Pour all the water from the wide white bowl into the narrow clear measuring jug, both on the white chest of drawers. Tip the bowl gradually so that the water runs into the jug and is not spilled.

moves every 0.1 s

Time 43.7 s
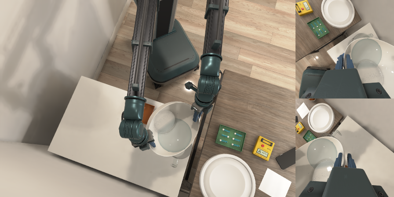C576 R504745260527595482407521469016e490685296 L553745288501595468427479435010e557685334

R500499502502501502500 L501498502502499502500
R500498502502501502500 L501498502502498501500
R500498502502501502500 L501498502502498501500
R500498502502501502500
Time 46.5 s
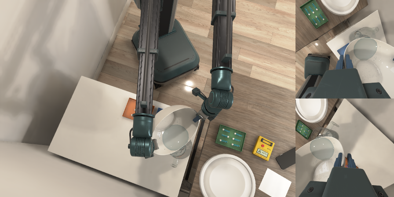C576 R504747260514599506405515474016e497685281 L553747288486598489430482431007e566685321

R501497502502501503500 L501498503505499499500
R501497502503501503500 L501498503505498499500
R501497502503502503500 L501498502506499499500
R500497502503502503500 L502498501506499500500
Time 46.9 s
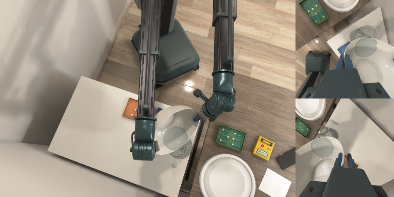C576 R504747260511599510404514475016e499685279 L553747288483598493430484430007e567685319

R500497501503501503500 L501498502506499500500
R501497501503501503500 L501498503506499500500
R501497501503501503500 L501497502505499499500
R500496502503501503500 L501497502506499500500
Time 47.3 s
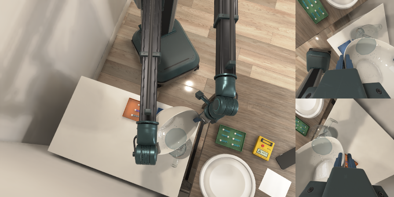C576 R504747260508598515404512476016e501685275 L554747288481598498431485429007e569685316

R500496502503501503500 L501496502506499500500
R501496501503501503500 L502497502506499500500
R501496501503501504500 L501497502506499500500
R500495501504501504500 L501496502507499500500
